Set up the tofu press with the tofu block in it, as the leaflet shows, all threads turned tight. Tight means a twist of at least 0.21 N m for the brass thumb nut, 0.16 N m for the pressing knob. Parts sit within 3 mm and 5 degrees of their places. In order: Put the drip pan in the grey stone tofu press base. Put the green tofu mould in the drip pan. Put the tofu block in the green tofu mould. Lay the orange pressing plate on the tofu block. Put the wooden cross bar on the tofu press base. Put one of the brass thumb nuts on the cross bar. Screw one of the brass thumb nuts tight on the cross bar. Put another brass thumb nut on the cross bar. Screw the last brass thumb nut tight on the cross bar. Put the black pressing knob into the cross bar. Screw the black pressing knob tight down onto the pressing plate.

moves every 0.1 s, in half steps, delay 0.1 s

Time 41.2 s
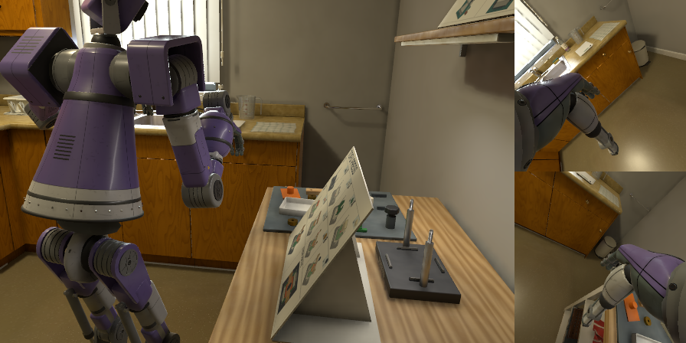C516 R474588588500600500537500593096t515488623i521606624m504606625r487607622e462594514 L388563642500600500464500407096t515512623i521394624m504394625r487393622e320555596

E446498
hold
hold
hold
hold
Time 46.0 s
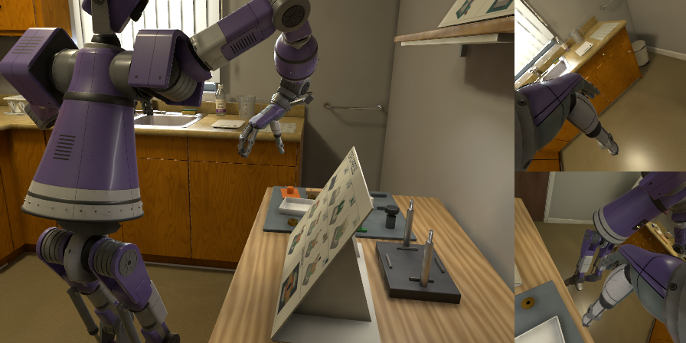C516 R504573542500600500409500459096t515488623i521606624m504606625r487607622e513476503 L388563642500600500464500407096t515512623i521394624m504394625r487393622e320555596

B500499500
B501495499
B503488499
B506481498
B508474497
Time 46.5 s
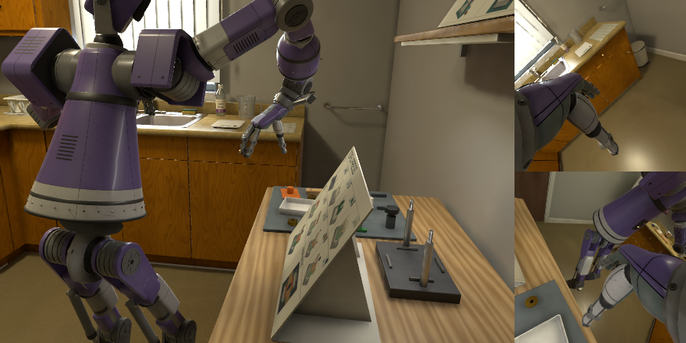C516 R510573541500600500408500460096t515488623i521606624m504606625r487607622e518476502 L395563641500600500464500407096t515512623i521394624m504394625r487393622e325555595

B509470497
B510468497
B510471496
B509473496
B506479498
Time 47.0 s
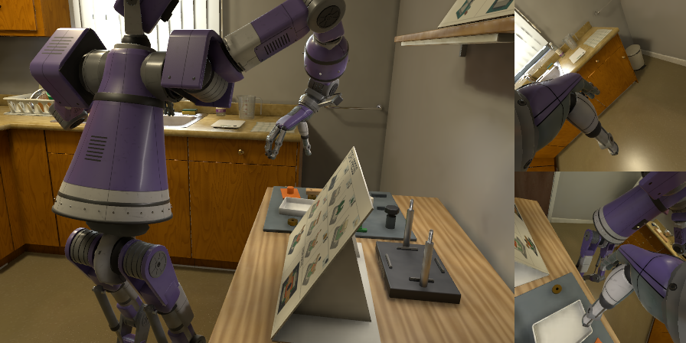C516 R527573538500600500408500461096t515488623i521606624m504606625r487607622e535476500 L413563641500600500463500407096t515512623i521394624m504394625r487393622e343555595

B504485499
B502493499
hold
hold
hold
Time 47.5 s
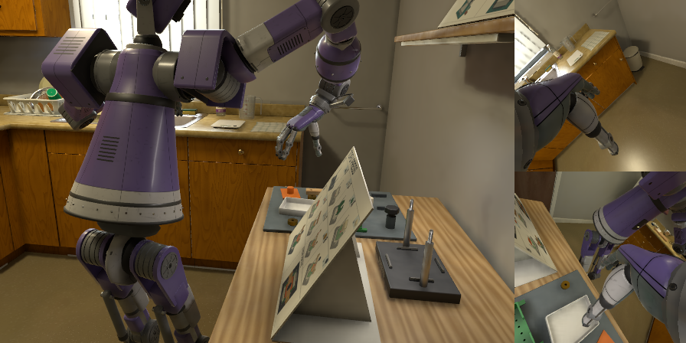C516 R530573538500600500408500461096t515488623i521606624m504606625r487607622e539476499 L416563640500600500462500407096t515512623i521394624m504394625r487393622e348555595

hold
hold
hold
hold
hold
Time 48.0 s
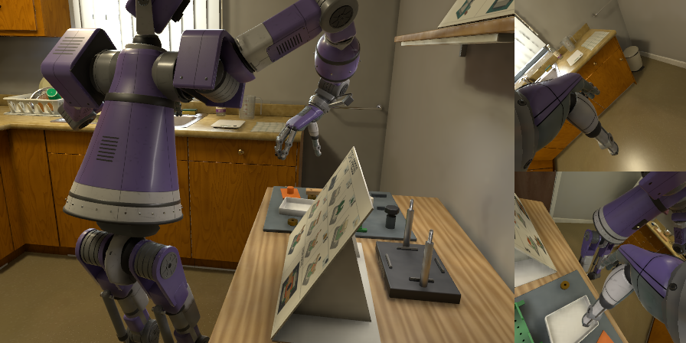C516 R530573538500600500408500461096t515488623i521606624m504606625r487607622e539476499 L417563640500600500462500407096t515512623i521394624m504394625r487393622e348555595

R500508500 L500510500
R500524500498500502500e510528500 L500528500498500502500e503528505
R500540498496500501500e513546499 L500546500e508552512
R500552498e513556499 L502558500498500502500e505564513
R502548502e509550496 L502546500e502556511
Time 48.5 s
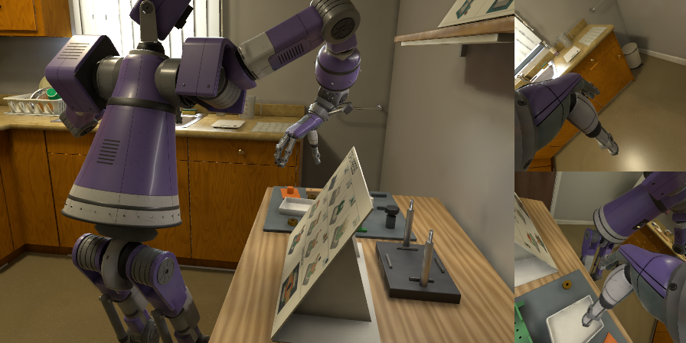C516 R531583537499600498408499461096t515488623i521606624m504606625r487607622e541485499 L417574640499600498462498407096t515512623i521394624m504394625r487393622e348564596

R500544500e505546497 L500542500e502552511
R500540500e501542496 L498538500e504550511
R500536500e501540496 L500534500e504548511
R500536500e499538494 L500532500500500498500e504544511
R500536500502500500500e499540494 L500532500e502544511
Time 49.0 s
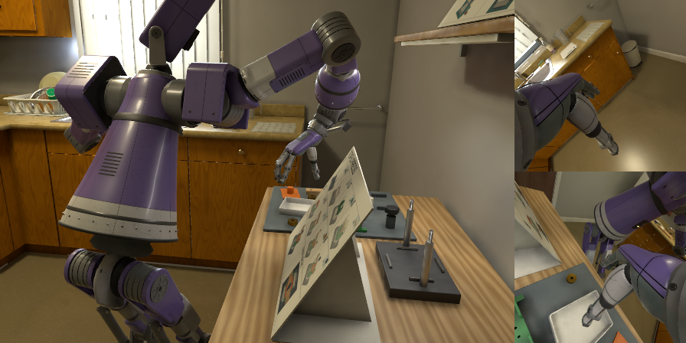C516 R530593538500600499408499461096t515488623i521606624m504606625r487607622e542497498 L417583640500600499462498407096t515512623i521394624m504394625r487393622e349578599

R500534500e498540491 L500532500502500500500e504544511
R500524500502500498500e494534489 L500520500e507538516
Re494518489 L500504500502500498500e506520511
hold
hold
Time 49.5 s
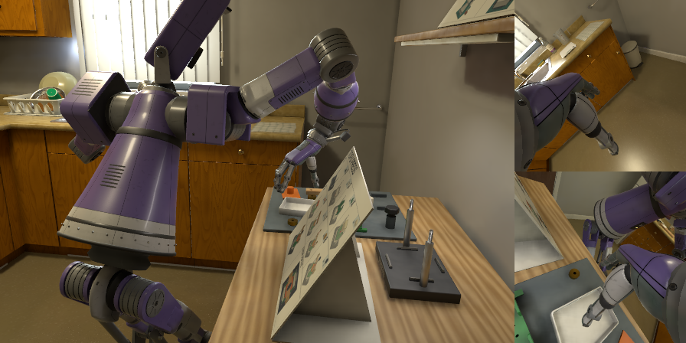C516 R530598538500600501408500461096t515488623i521606624m504606625r487607622e541504496 L417587640500600500462501407096t515512623i521394624m504394625r487393622e350585602

hold
hold
R500502500500486500500t500502501i500498501m500498500r500498500
R502504500500470500500t500507501i500493501m500492500r500492500
R502504500500466500500t500511501i500489501m500488500r500488500
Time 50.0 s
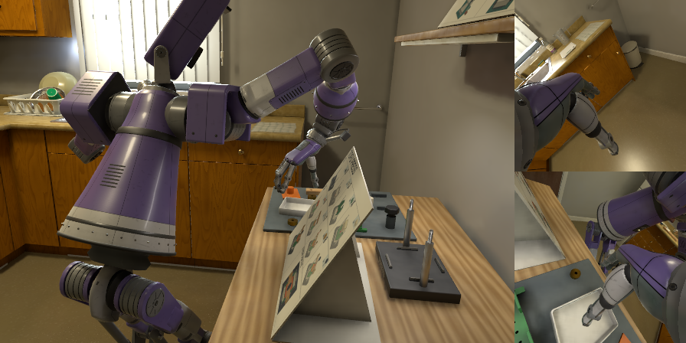C516 R531598538500600500414500448092t515493624i521600626m504601625r488601622e542504498 L417588640500600500462500407096t515512623i521394624m504394625r487393622e350585602

R502504498500466500500t500513500i500487500m500488500r500488500
R500504498500466500500t500512500i500489500m500488500r500488500
R500504498500466500500t500512500i500489500m500488500r500488500
R502504500500466500500t500514500i500488500m500488500r500488500
R502504498500466500500t500513500i500489500m500488500r500488500
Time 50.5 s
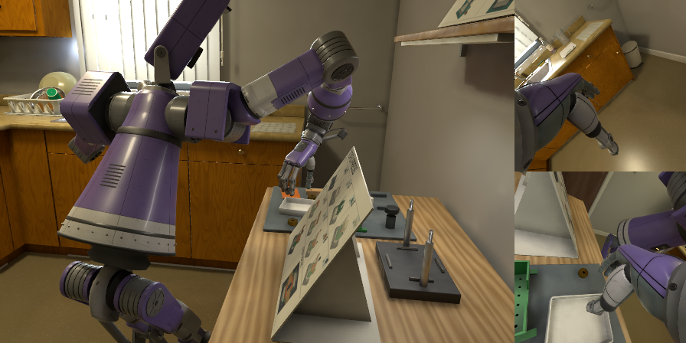C516 R531599537500600500433500426056t515511624i521582626m504583625r488583622e543505503 L417588640500600500462500407096t515512623i521394624m504394625r487393622e350585602

R500504498500468500500t500511500i500488500m500488500r500488500
R500504498500466502500t500509500i500488500m500488500r500488500
R502504498500466502500t500509500i500492500m500489500r500493500
R502504500500466500500t500508500i500494500m500495500r500495500
R500504498500468498500t500503500m500497500r500497500
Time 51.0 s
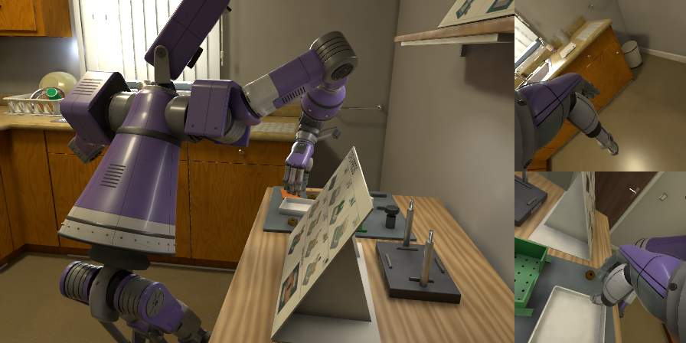C516 R532600537500600500463500407023t515528624i521566626m504565625r488567622e543505508 L417588640500600500462500407096t515512623i521394624m504394625r487393622e350585602

R500504498500470500500
R500504500500480500500t501508498i500494498m500496499
R502502500t500501500i500499500m500499500r500499500
Ri500501500m500501500
hold
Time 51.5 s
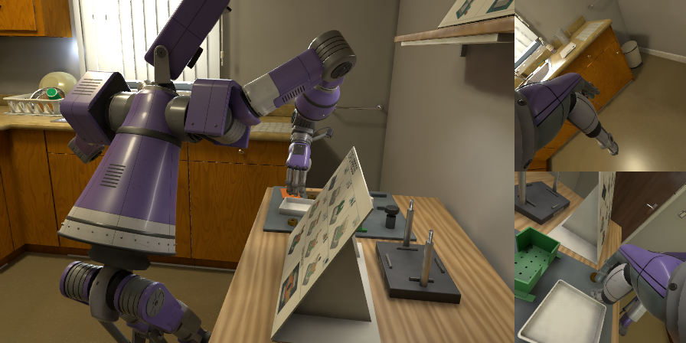C516 R532601537500600500474500403018t515530624i521563625m504564625r488565622e543504509 L417588640500600500462500407096t515512623i521394624m504394625r487393622e350585602

R500502500m500501500
R504520499
R510542500498502500500
R510552500
R506552499
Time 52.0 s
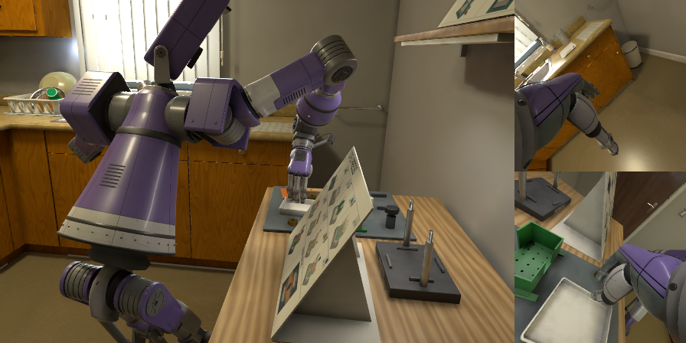C516 R534610537500600499473499404020t515529624i521564625m504565625r488565622e545508513 L417588640500600500462500407096t515512623i521394624m504394625r487393622e350585602

R504548499
R500542500
R500524500
hold
R500500500
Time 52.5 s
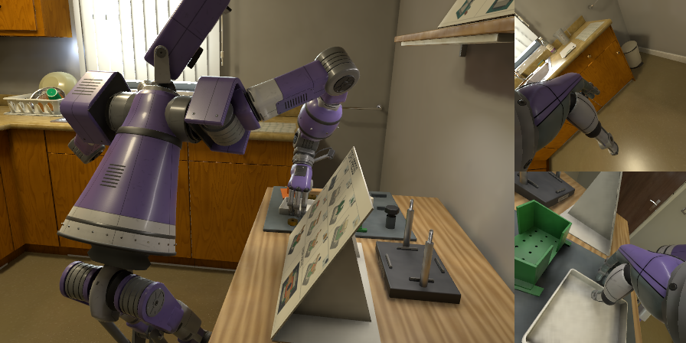C516 R534617537500600499473499404020t515529624i521564625m504565625r488565622e547514517 L417588640500600500462500407096t515512623i521394624m504394625r487393622e350585602

hold
Rt500503500i500498500m500497500r500497500
Rt500505500i500496500m500495500r500495500
Rt500505500i500496500m500495500r500495500
Rt500505500i500496500m500495500r500495500
Rt500504500i500496500m500495500r500495500
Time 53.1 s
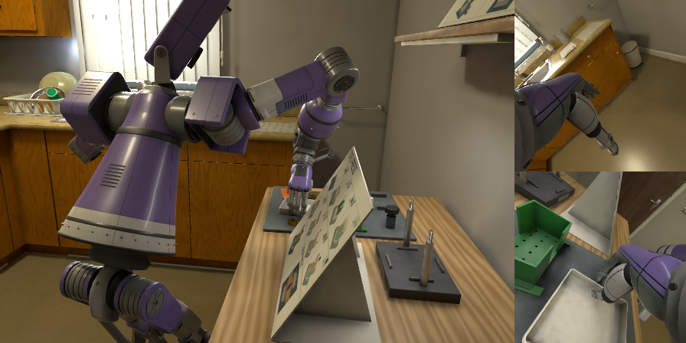C516 R534617537500600499473499404011t515534624i521560625m504559625r488560622e547513517 L417588640500600500462500407096t515512623i521394624m504394625r487393622e350585602

Rt500504500i500496500m500495500r500495500
Rt500505500i500495500m500495500r500494500
Rt500505500i500495500m500495500
R500496500t500499500i500495500
R500476500t500508497i500497498m500497498
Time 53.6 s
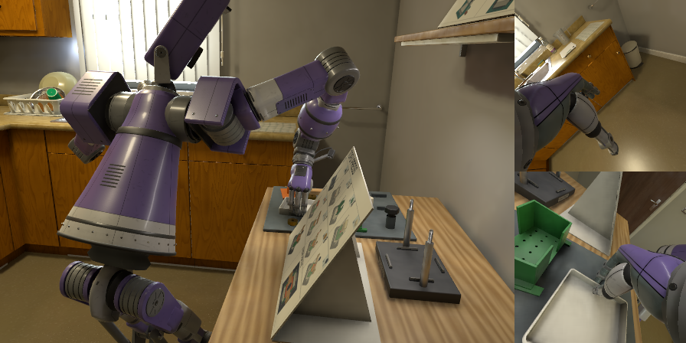C516 R534617537500600499473499404001t515538625i521554626m504553626r487553622e547513517 L417588640500600500462500407096t515512623i521394624m504394625r487393622e350585602

R500454500t502522491i499491496m500495497r500496498
R500444500t504534483i499486492m501492495r501495498
R500448498t504535482i499483492m501490495r501495498
R500468500500500500500i498482491
R500490500
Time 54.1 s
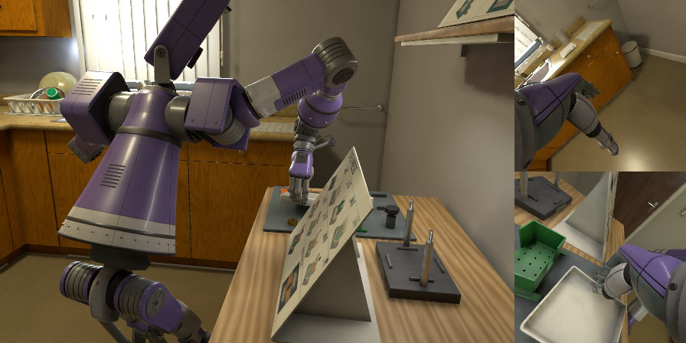C516 R534605537500600500473500404000t516541624i519554625m504551625r488549621e544507511 L417588640500600500462500407096t515512623i521394624m504394625r487393622e350585602

Ri501480490r500499500
hold
R504492501500502500500
R523458507498512502500
R546424514498522502500
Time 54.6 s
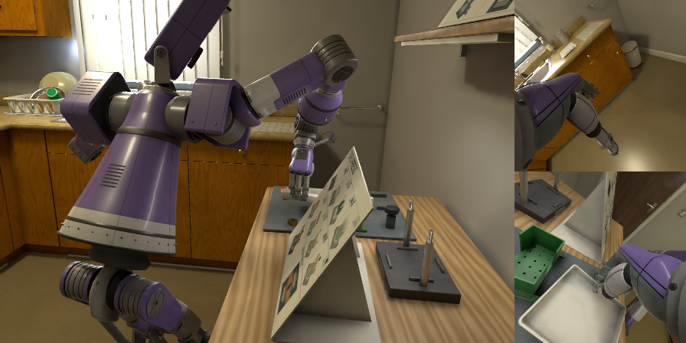C516 R535603537500600499472499404000t517540624i522553625m504551625r488549621e544505509 L417588640500600500462500407096t515512623i521394624m504394625r487393622e350585602

R559414509498526502500
R566416496495526503500
R573424483496528501500e487482477
R574436471498530500500e489486477
R570452462498532498500e492496472
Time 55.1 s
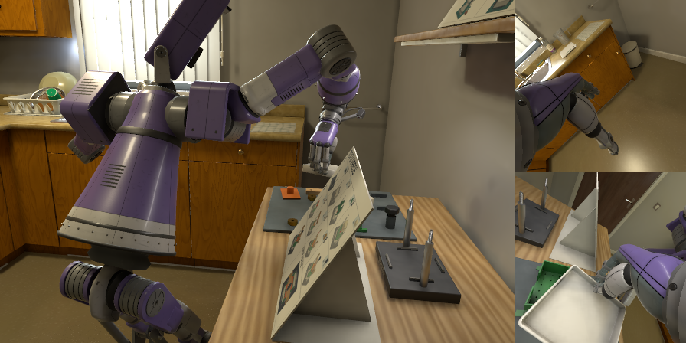C516 R553581536497600497448496414000t517540624i522553625m504551625r488549621e540500501 L417588640500600500462500407096t515512623i521394624m504394625r487393622e350585601

R565466455501536494500e497504469
R565476446502538492500e497506465
R560488441501536494500e494498478
R559496437503538495500e494494490
R557500437503538495500
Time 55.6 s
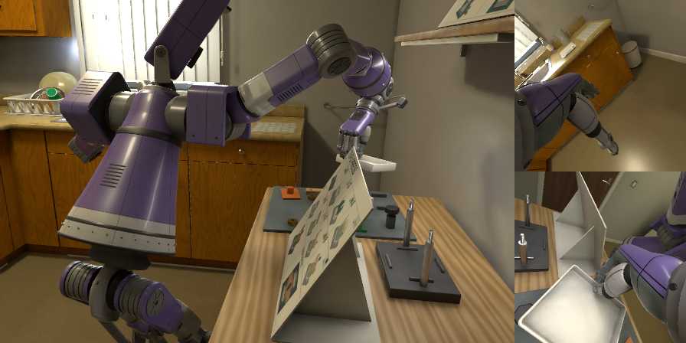C516 R570574521500600499422499437000t517540624i522553625m504551625r488549621e539501494 L417588640500600500462500407096t515512623i521394624m504394625r487393622e350585602

R553504434501536494500
R550508429501536494500
R544506428501536494500
R538506426502536492500
R533506423502536492500
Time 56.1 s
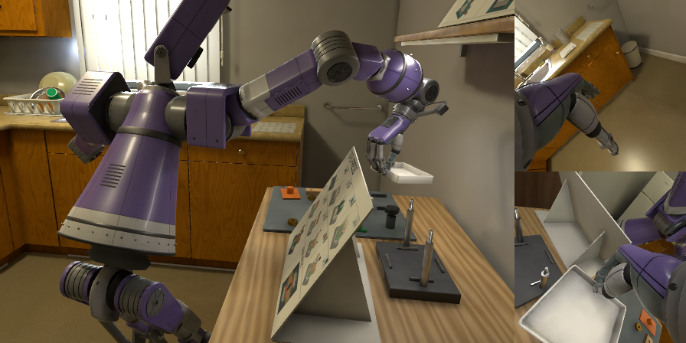C516 R585575500505600501404505472000t517540624i522553625m504551625r488549621e541507487 L417588640500600500462500407096t515512623i521394624m504394625r487393622e350585602

R524504419501536494500
R511504410501526496500t501533483m501491495r500497499
R496502405499514496500
R476498401
R459500405496500499500r501496498
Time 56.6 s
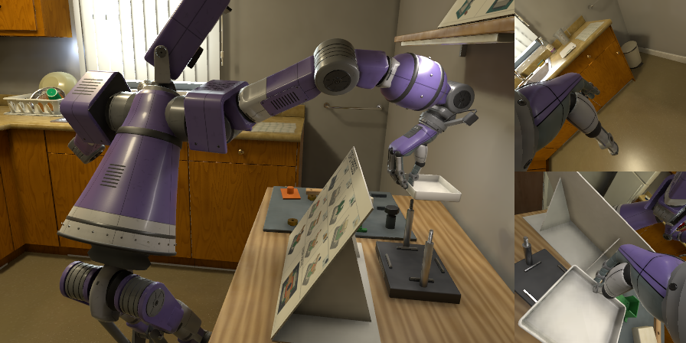C516 R588576478509600501401509493000t516540624i522553625m505551625r487549622e537508477 L417588640500600500462500407096t515512623i521394624m504394625r487393622e350585602

R453516422496498499500
R458538448496498499500
R473564472494498499500
R491580492
R498588500496500499500
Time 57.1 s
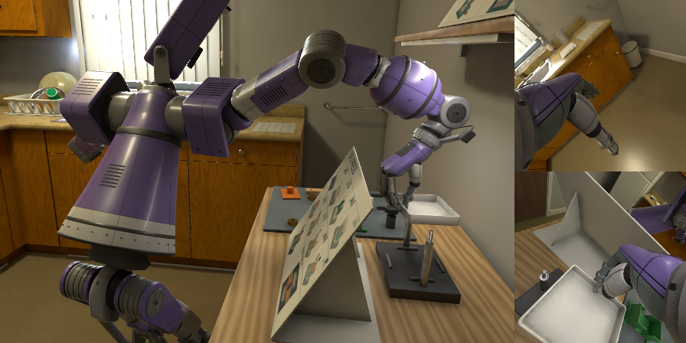C516 R578589462510599498401509491000t516540624i522553625m505551625r488548621e533508470 L417588640500600500462500407096t515512623i521394624m504394625r487393622e350585602

R500588500
R500574500498498498500
R500560500498498498500
R500532500
R500510500498500500500
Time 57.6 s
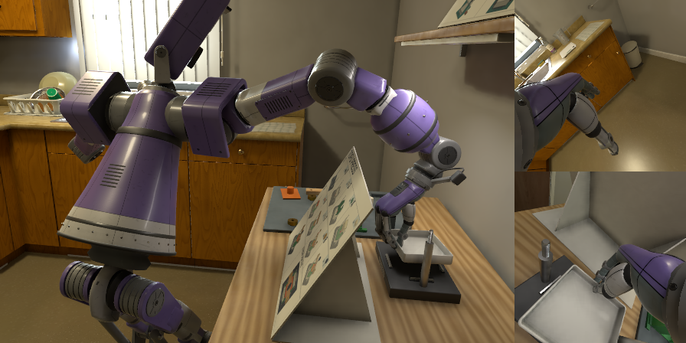C516 R578607462511599496401510490000t516540624i522553625m505551625r488548621e538516471 L417588640500600500462500407096t515512623i521394624m504394625r487393622e350585602

hold
hold
R494512499507510497500
R488524497511516496500
R491528496509512498500
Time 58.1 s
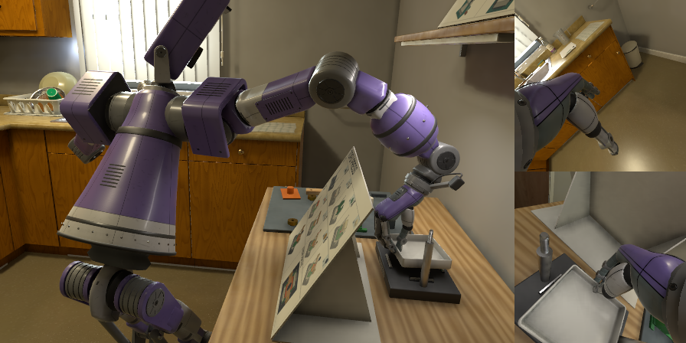C516 R577610462512599498401511495000t516540624i522553625m505551625r488548621e538517470 L417588640500600500462500407096t515512623i521394624m504394625r487393622e350585602

R496526499
R500516500
hold
hold
hold
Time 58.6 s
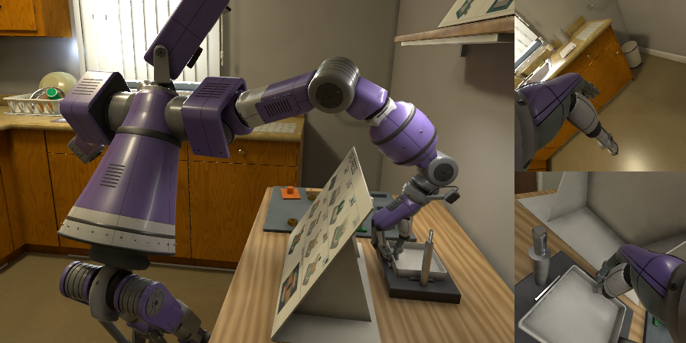C516 R576613462512599500401512498000t516540624i522553625m505551625r488548621e538518469 L417588640500600500462500407096t515512623i521394624m504394625r487393622e350585602

Rt500518493i498491496m500495497r500498499
R502504500t500499500i500499500m500499500r500499500
Ri500501500m500501500r500501500
Rt500499500i501502500m500502500r500502500
Rt500499500i500503500m500503500r500503500
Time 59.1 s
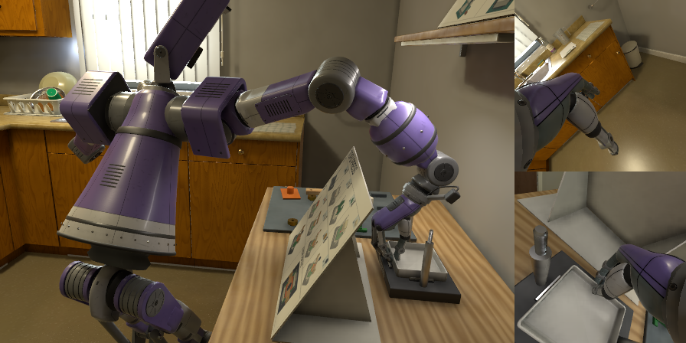C516 R576613462512599500401512498001t517537625i522553624m506552625r487550621e538518469 L417588640500600500462500407096t515512623i521394624m504394625r487393622e350585602

R500500502t500498499i501504500m500503500r500504500
R500482502t499492499i500511501m500511500r500511500
R500458502t499488500i501519501m499516500r500515500
R502430511499502504500t499484500i499518500m499515500r500517500
R506412522501506506500t499483500i499517500m499517500r500517500
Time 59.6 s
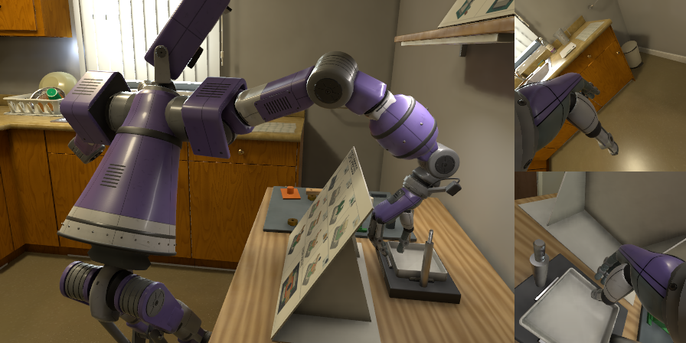C516 R576604463511599500401511499030t516525624i523572625m505568625r487566621e536513470 L417588640500600500462500407096t515512623i521394624m504394625r487393622e350585602

R509410533501506506500t499483500i498516500m499518500r500519500
R511414543500506508500t500482500i499516500m499519500r500516501
R512418556502506509500t500485500i500513500m500515500r500518500e501484516
R513428564502506509500i500507500e504490517
R512444578m500504500
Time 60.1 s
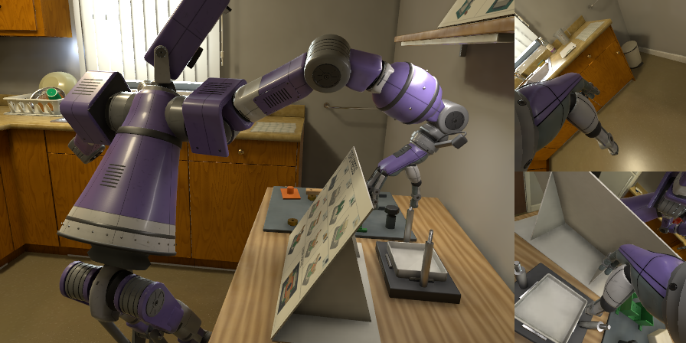C516 R579581476504600500400504505079t515500624i521594625m504594625r487594622e535507474 L417588640500600500462500407096t515512623i521394624m504394625r487393622e350585602

R509466592
R503486599
R497500600
R489514598
R481524596500502500500
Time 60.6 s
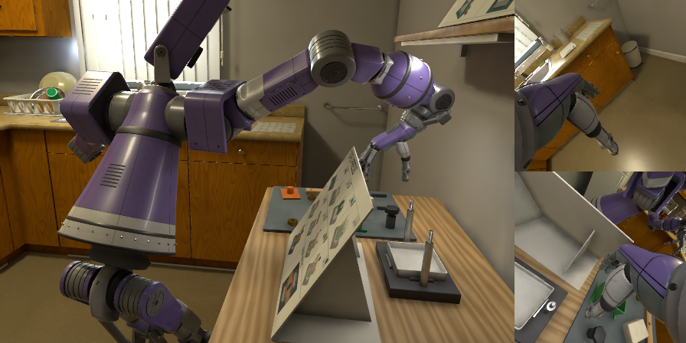C516 R578579505504600500400504506081t515499624i521594625m504595625r487596622e538505482 L417588640500600500462500407096t515512623i521394624m504394625r487393622e350585602

R476528591500504498500
R473530588501504496500
R469534587501506494500
R467536587501506494500
R468540581501506494500
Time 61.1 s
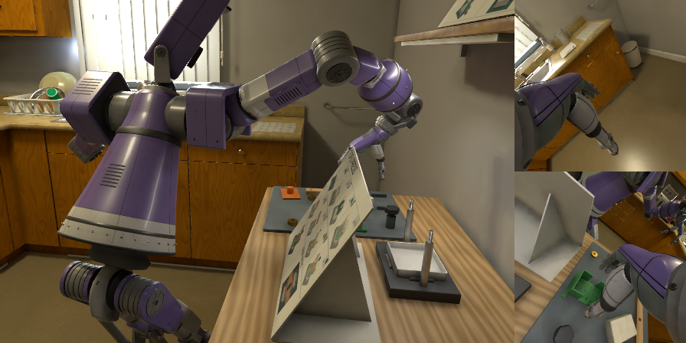C516 R571587527508600499401508510081t515499624i521594625m504595625r487596622e541506489 L417588640500600500462500407096t515512623i521394624m504394625r487393622e350585602

R471542569501506494500
R481528541
hold
R500500500
hold
